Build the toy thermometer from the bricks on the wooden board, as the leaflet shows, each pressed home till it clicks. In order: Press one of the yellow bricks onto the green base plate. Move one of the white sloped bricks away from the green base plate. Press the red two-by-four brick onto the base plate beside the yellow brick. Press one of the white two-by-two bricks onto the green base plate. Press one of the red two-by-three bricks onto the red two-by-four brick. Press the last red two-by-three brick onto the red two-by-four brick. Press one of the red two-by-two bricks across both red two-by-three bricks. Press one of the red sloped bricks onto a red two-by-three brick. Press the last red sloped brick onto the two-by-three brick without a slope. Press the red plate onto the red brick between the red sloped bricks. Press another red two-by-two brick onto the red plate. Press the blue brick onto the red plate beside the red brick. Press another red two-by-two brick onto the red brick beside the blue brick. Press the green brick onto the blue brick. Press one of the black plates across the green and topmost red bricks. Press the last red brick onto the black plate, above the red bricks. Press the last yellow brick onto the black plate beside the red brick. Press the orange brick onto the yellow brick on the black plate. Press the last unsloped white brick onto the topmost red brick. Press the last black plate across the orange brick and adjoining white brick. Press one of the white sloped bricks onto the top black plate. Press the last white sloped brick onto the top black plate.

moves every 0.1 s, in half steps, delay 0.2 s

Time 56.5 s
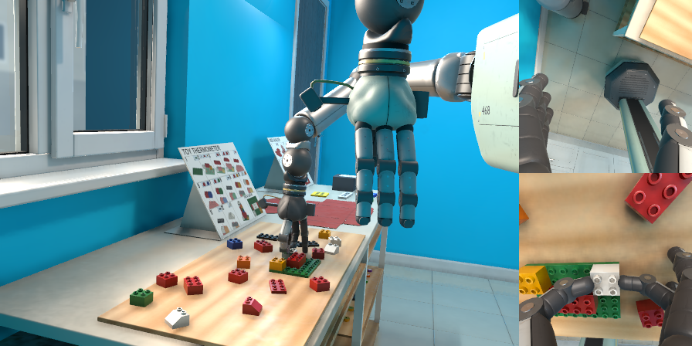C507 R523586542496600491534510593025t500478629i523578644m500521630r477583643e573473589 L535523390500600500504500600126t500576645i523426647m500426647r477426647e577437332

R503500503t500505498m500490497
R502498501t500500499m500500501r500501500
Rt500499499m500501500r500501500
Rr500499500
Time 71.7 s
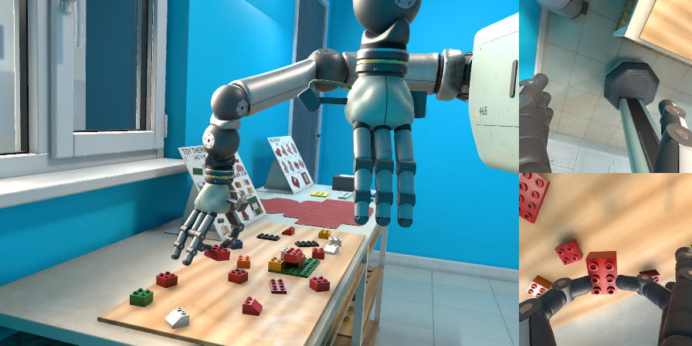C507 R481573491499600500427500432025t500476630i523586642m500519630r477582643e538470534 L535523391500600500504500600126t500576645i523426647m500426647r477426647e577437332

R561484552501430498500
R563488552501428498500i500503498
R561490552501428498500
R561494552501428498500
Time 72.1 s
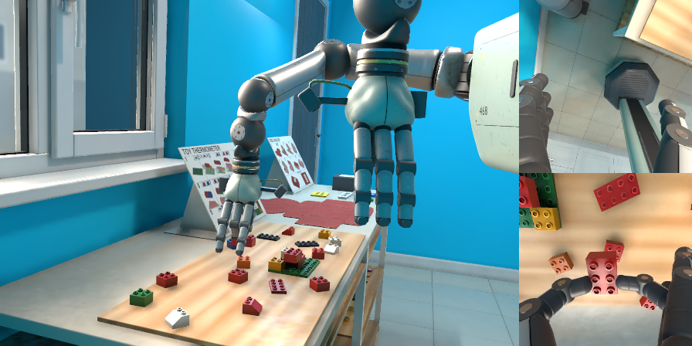C507 R495568504499600500482500402025t500476630i523585642m500519630r477578645e544462551 L535523391500600500504500600126t500576645i523426647m500426647r477426647e577438332

R560496554501428498500
R562498554501426498500
R563502552501428498500
R561506552500428500500e543512556
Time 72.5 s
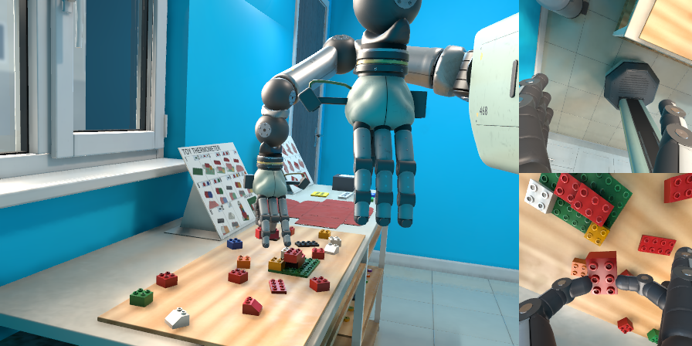C507 R508566515499600500536500407025t500476630i523586642m500519630r477578645e552457565 L535523391500600500504500600126t500576645i523426647m500426647r477426647e577438332

R561512552500428500500e544524557
R554518547503438499500e542528552
R546524538502448501500e532530536
R532526525500464500500e522532524
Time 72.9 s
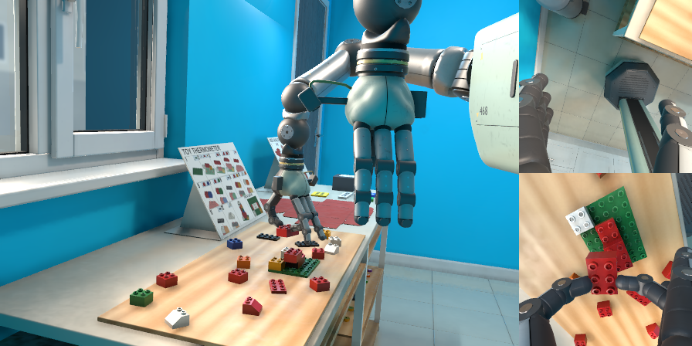C507 R521568527500600499580500440025t500476630i523586642m500519630r477578645e562458578 L535523391500600500504500600126t500576645i523426647m500426647r477426647e577437332

R515524511501478498500e508528513
R506514506e504520508
hold
R503498499
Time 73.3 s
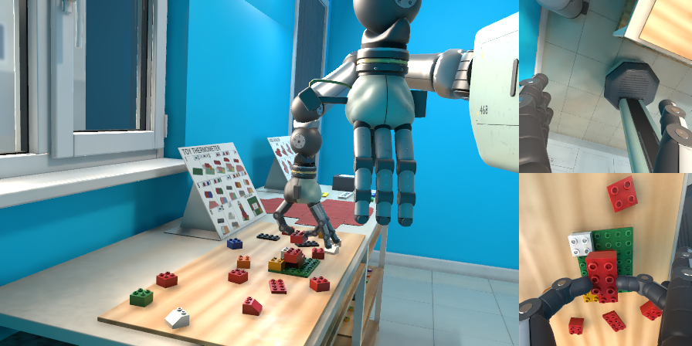C507 R528573533500600500594500466025t500476630i523586642m500519630r477578645e567465584 L535523391500600500504500600126t500576645i523426647m500426647r477426647e577437332

hold
R503498499501500503500
R501502498503500511500
R501508496503500516500
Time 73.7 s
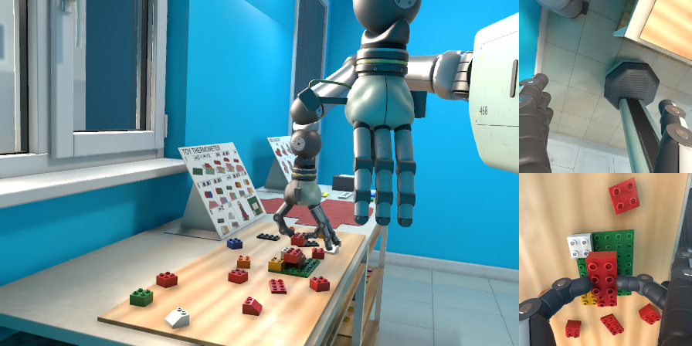C507 R528574533500600500594500467025t500476630i523586642m500519630r477578645e568466584 L535523391500600500504500600126t500576645i523426647m500426647r477426647e577437332

R503516497503500511500
R503522499t500521486m500471481
R501522498
R501518498
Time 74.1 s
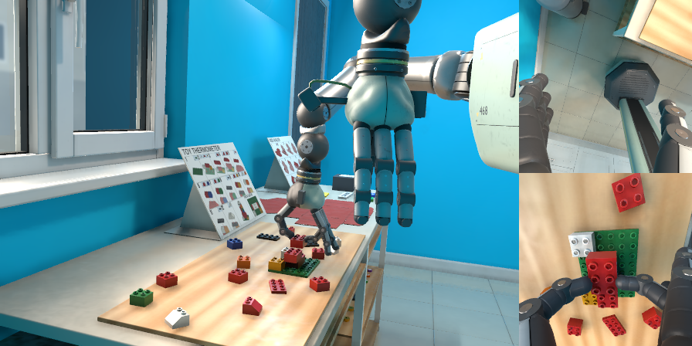C507 R528575533493600502594508467025t500476630i523586642m500519630r477578645e569467585 L535523391500600500504500600126t500576645i523426647m500426647r477426647e577437332

R503510497
R506504496
R503500497
R500500500
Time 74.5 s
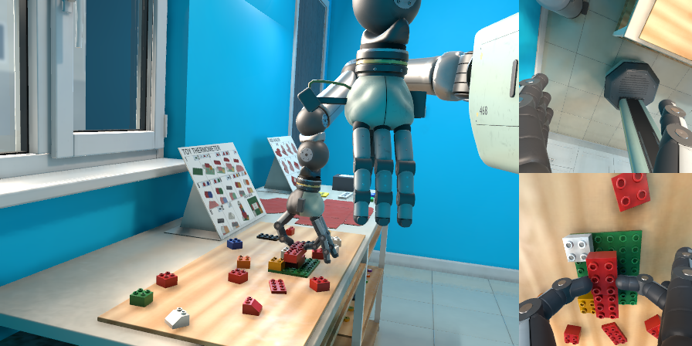C507 R528580532492600502594508467024t500476630i523586642m500519631r477578645e567470585 L535523391500600500504500600126t500576645i523426647m500426647r477426647e577437332

R497500501
R496500501
R497502501
R500504500
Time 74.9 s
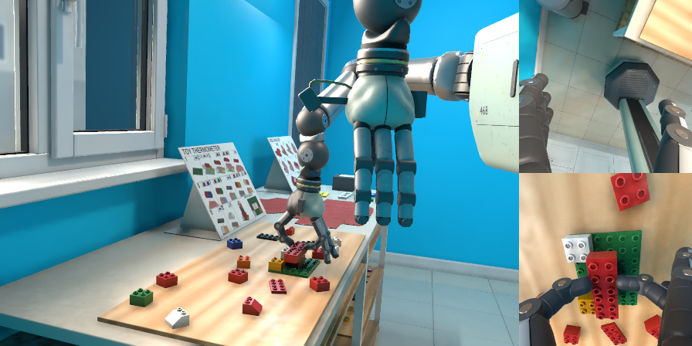C507 R528580532492600502594508467025t500477630i523587642m500519631r477578645e567470584 L535523391500600500504500600126t500576645i523426647m500426647r477426647e577437332

R502512501
R504522501
R503520503
Rt500520488m500470480
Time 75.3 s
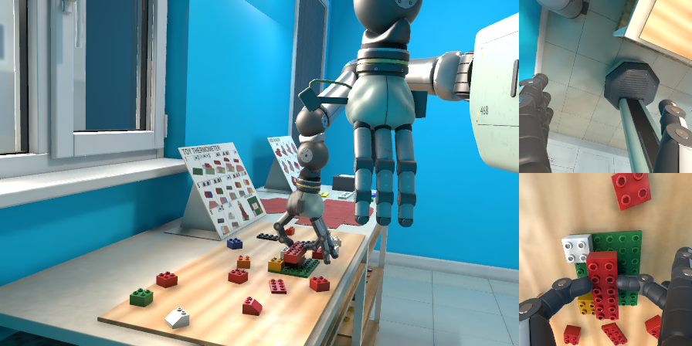C507 R528581532492600502594508467025t500477630i523587642m500519631r477578645e567470584 L535523391500600500504500600126t500576645i523426647m500426647r477426647e577437332

hold
hold
R502506501t500511495i500501499m500483492
R502498501t500500501i500501500m500499500
R501496503t500499500
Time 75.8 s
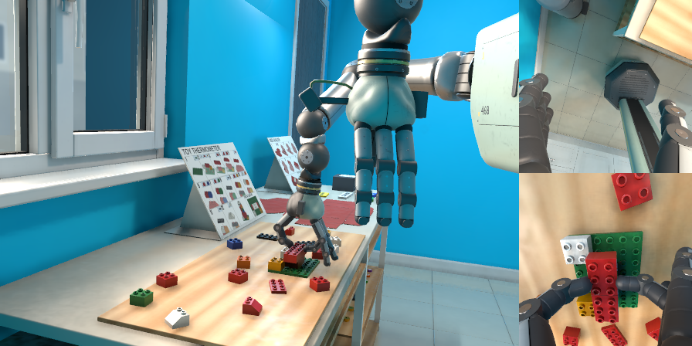C507 R528581532491600502594509467025t500476629i523587642m500519630r477578645e567471584 L535523391500600500504500600126t500576645i523426647m500426647r477426647e577437332

Ri500501499m500501500
Rt500498500m500501500
Rm500502500r500502499
R503494499t500495500i500503499m500506500r500503499
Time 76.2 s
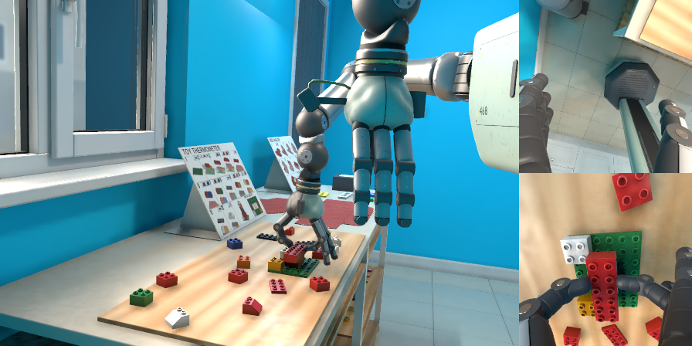C507 R528581532492600502594508467026t500475629i523586642m500519630r477578645e567470585 L535523391500600500504500600126t500576645i523426647m500426647r477426647e577437332

R503486499t500493500i500509494m500509500r500513493
R502478501i500511492m500509500r500514492
R503472499t500496500i500510493r500514492e502480501
R506466481500490500500r500513491
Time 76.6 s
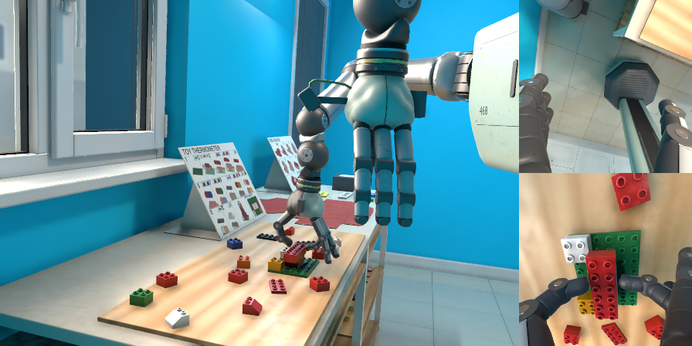C507 R528580532492600502594508467035t500472629i523590639m500524630r477581644e568470585 L535523391500600500504500600126t500576645i523426647m500426647r477426647e577437332

R511464461503478499500i500504496r500511492
R516470434503464497500i500505495r500507494
R521480410502454494500
R524494401503450492500i500504497r500503497
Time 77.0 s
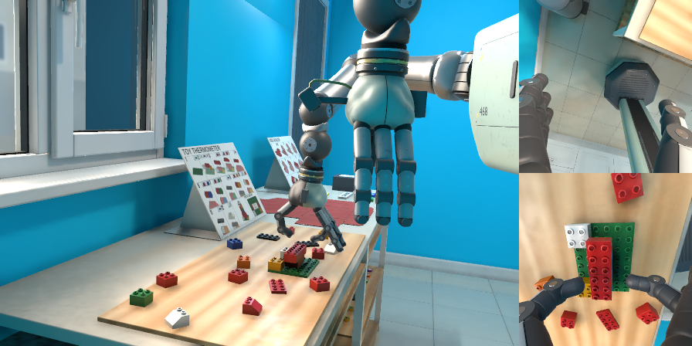C507 R529573528492600502596508474044t500468629i523598633m500530630r477598633e566465583 L535523391500600500504500600126t500576645i523426647m500426647r477426647e577438332

R524504401502450494500e436496420
R522514402500448494500r500504496e440504415
R521520412500452494500e450514422
R516528438499462496500r500503497e466518444
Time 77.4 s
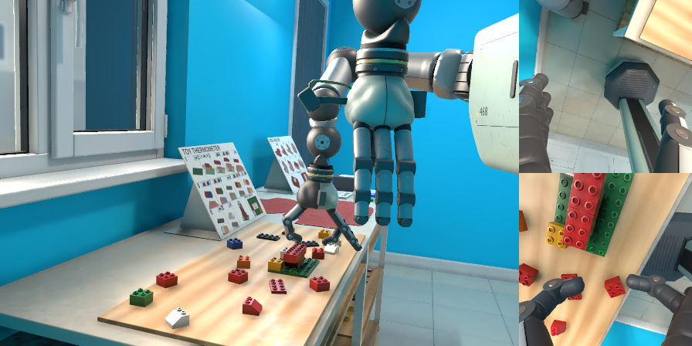C507 R533571510495600501600505507045t500468629i523603629m500530630r477600632e553464569 L535523391500600500504500600126t500576645i523426647m500426647r477426647e577438332

R510530463499472496500
R504518487499484497500
Rr500503498
hold
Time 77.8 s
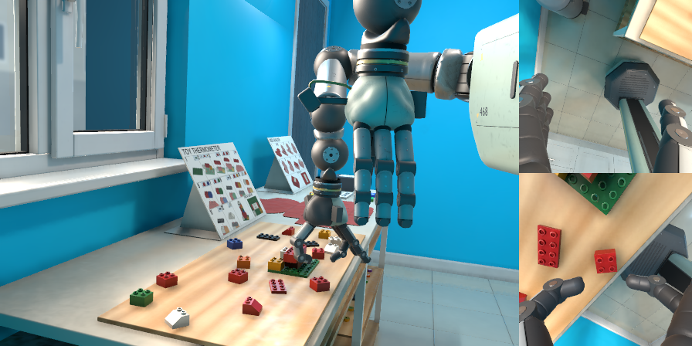C507 R537577493500600501591500540045t500468629i523603629m500530630r477600632e545467555 L535523391500600500504500600126t500576645i523426647m500426647r477426647e577438332

Rr500503497
R502498501
hold
R500500500
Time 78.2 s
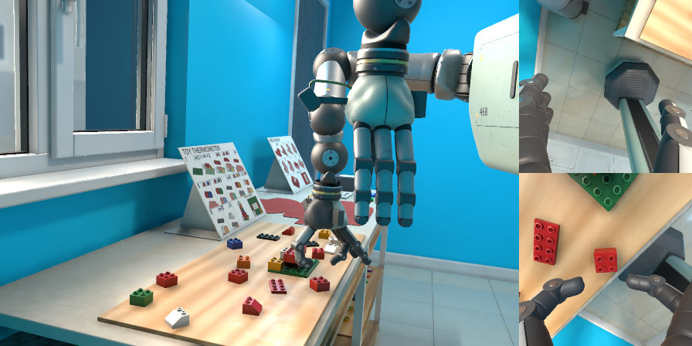C507 R537578492500600500590500543045t500468629i523603629m500530630r477601630e545467555 L535523391500600500504500600126t500576645i523426647m500426647r477426647e577438332

R498500499
hold
hold
R500518506
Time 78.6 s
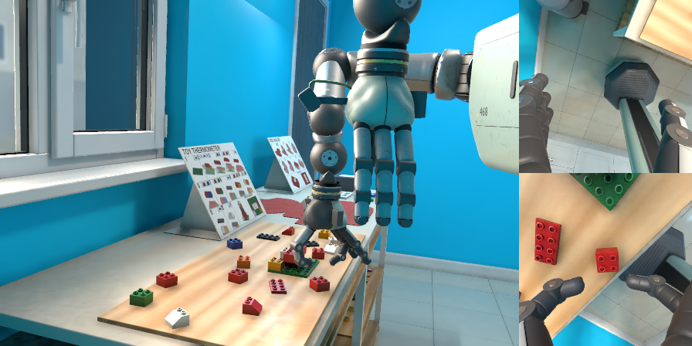C507 R537578492500600500590500543045t500468629i523603629m500530630r477603629e545468555 L535523391500600500504500600126t500576645i523426647m500426647r477426647e577438332

R498536512t500504500m500498500
R501538509t500507500m500495500
R501534504
R501524503t500505500m500495500
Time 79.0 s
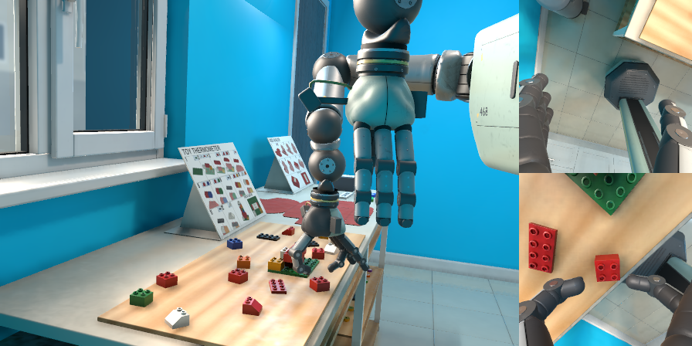C507 R536583493500600500590500543043t500469629i523603629m500529630r477603629e545470555 L535523391500600500504500600126t500576645i523426647m500426647r477426647e577438332

R502514501t500503500m500495500
R503506499t500503500m500495500
Rm500501500
Rt500503499m500502500
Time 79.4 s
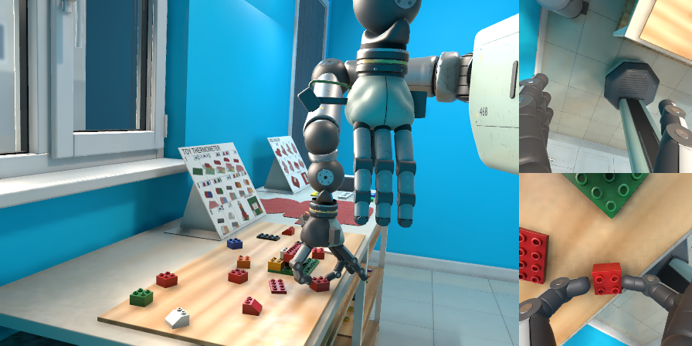C507 R536588493500600500590500543031t500474629i523603629m500524630r477603629e544474554 L535523391500600500504500600126t500576645i523426647m500426647r477426647e577438332

Rt500502498m500494498r500499501
Rt500509495i500497503m500480491r500495504
Rt500516491i500494505m500471483r500494505
Rt500518489i500494505m500472481r500494505
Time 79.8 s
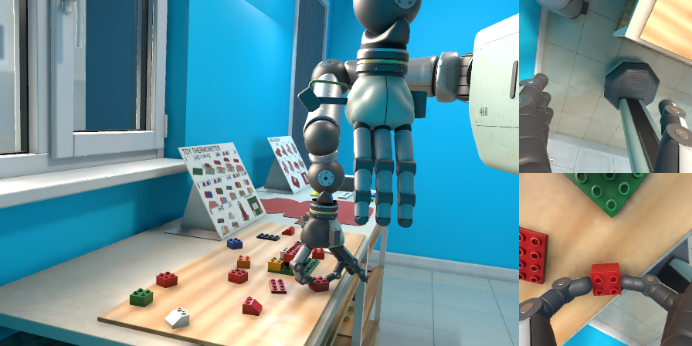C507 R536588493500600500590500543028t500476629i523603629m500522630r477602629e544475554 L535523391500600500504500600126t500576645i523426647m500426647r477426647e577438332

R501498503t500520489i500494505m500471482r500494505
R501494503i500494505r500494505
R502488501i500494505m500471481r500493505
R502480501i500494505r500493504
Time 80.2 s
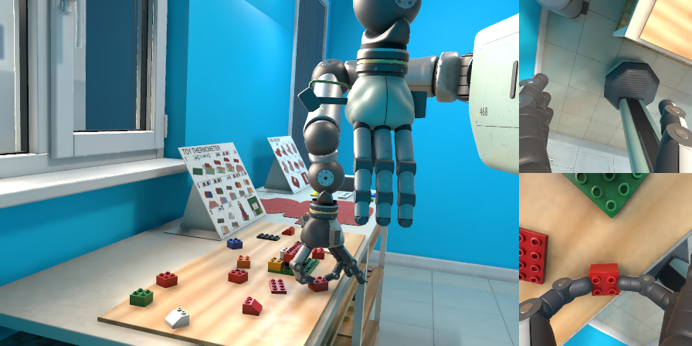C507 R536588493500600500590500543025t500477629i523596635m500520630r477595635e544474554 L535523391500600500504500600126t500576645i523426647m500426647r477426647e577438332

R501470503500502500500t500520488m500470480r500493504
R498462514500510500500i500497502r500493504
R495456528500522500500r500493504
R487450551497536501500r500493504e530468550
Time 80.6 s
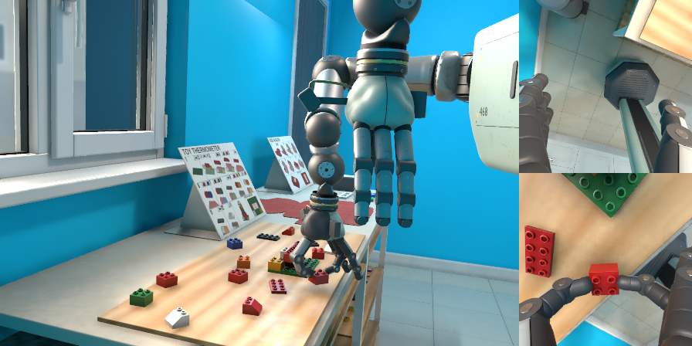C507 R536583494500600500591500541025t500477629i523589640m500520630r477587640e545472555 L535523391500600500504500600126t500576645i523426647m500426647r477426647e577438332

R480448573500546500500e540464564
R478454585500550500500e546472564
R476462587500552500500
R476472587500550500500
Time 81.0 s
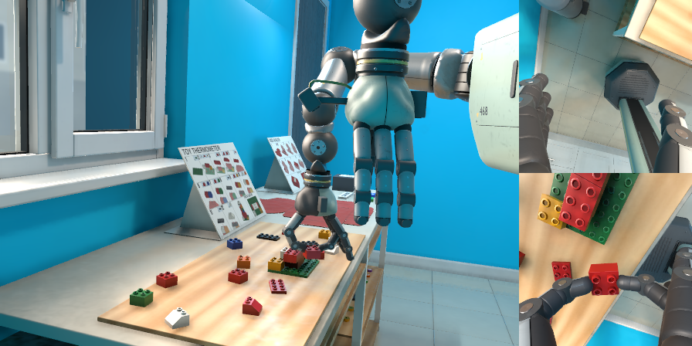C507 R532572506500600500599500513025t500477629i523587641m500520630r477580644e551465566 L535523391500600500504500600126t500576645i523426647m500426647r477426647e577438332

R475482582500548500500
R484498562500538500500
R489512539500528500500
R496512520
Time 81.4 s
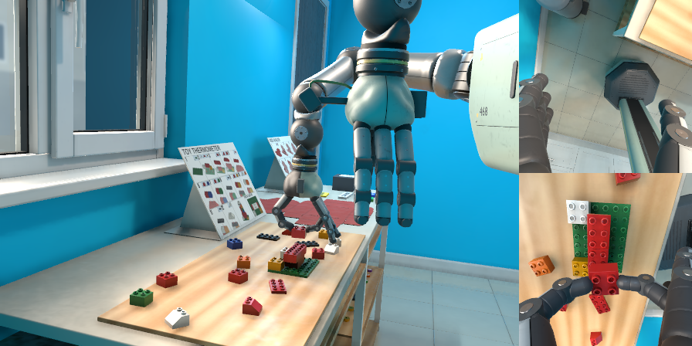C507 R527567525500600500597500476025t500477629i523587641m500520630r477580645e562463579 L535523391500600500504500600126t500576645i523426647m500426647r477426647e577438332

R500502506502504501500
R503498499
hold
R503502499
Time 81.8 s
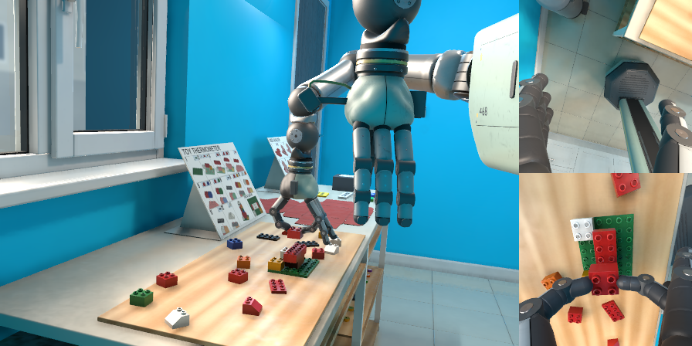C507 R526569528500600500594500467025t500477629i523587641m500520630r477580645e565464582 L535523391500600500504500600126t500576645i523426647m500426647r477426647e577438332

R504512499499498502500
R504524499501498504500
R504524499
R503518499
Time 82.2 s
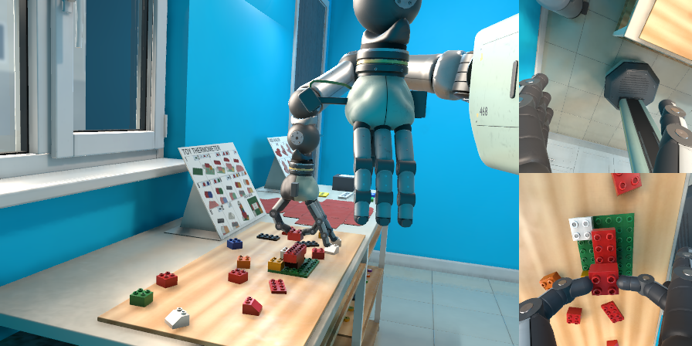C507 R526571528499600500595501468025t500477629i523587641m500520630r477580645e564465581 L535523391500600500504500600126t500576645i523426647m500426647r477426647e577438332

R502514501
R502512501
R501506498
R499500497499500502500e492496491
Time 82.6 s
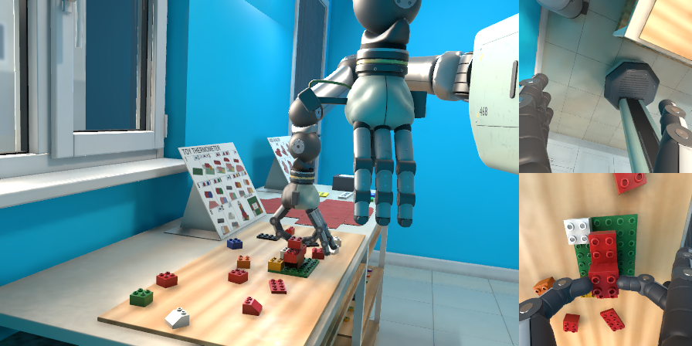C507 R526575528498600501595502468025t500477629i523587641m500520630r477580645e564468581 L535523391500600500504500600126t500576645i523426647m500426647r477426647e577438332

R498502499
R499502504
R504502508
R506502506
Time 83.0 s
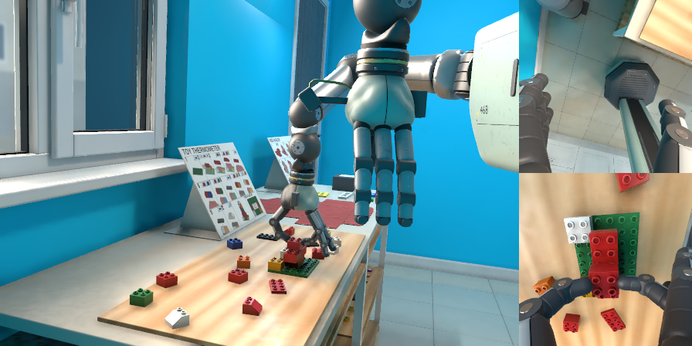C507 R526576528497600500595503468025t500477629i523587641m500520630r477580645e563467581 L535523391500600500504500600126t500576645i523426647m500426647r477426647e577437332

R508502503
R509502499
R505504497
R501506498
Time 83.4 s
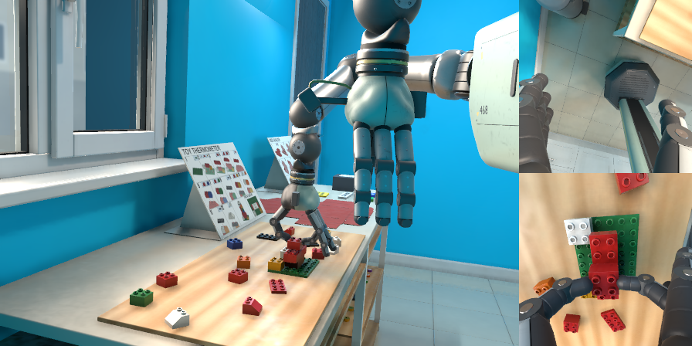C507 R526576528497600500595503468025t500477629i523587641m500520630r477580645e564467581 L535523391500600500504500600126t500576645i523426647m500426647r477426647e577437332

R500514500
R500524500
R501524503
hold
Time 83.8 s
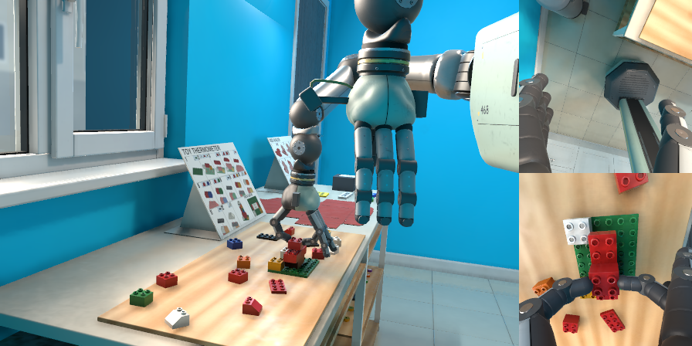C507 R526576528497600500595503468025t500477628i523587641m500520630r477580645e563467581 L535523391500600500504500600126t500576645i523426647m500426647r477426647e577437332

Rt500518490r500499500
hold
R504516501
R503506503
R503496503
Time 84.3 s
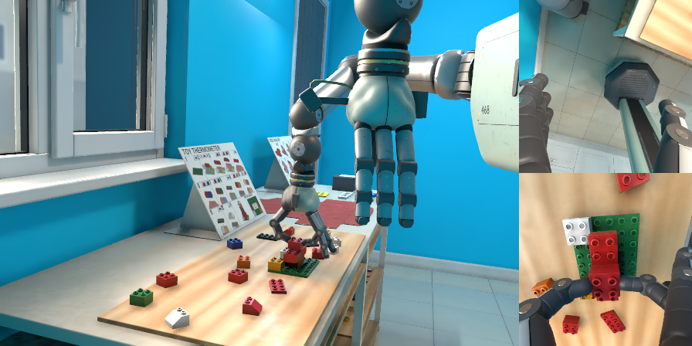C507 R526577528497600500595503468026t500477627i523587641m500521629r477578645e563468581 L535523391500600500504500600126t500576645i523426647m500426647r477426647e577437332

R500494500
R499496497
R497498501
R500498506
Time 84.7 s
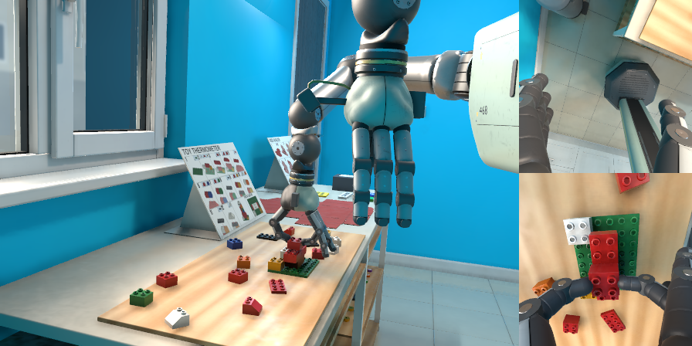C507 R525576528497600500595503468025t500477628i523587641m500520630r477578645e564468581 L535523391500600500504500600126t500576645i523426647m500426647r477426647e577437332

R506498508
R510500508
R511500499
R507500492
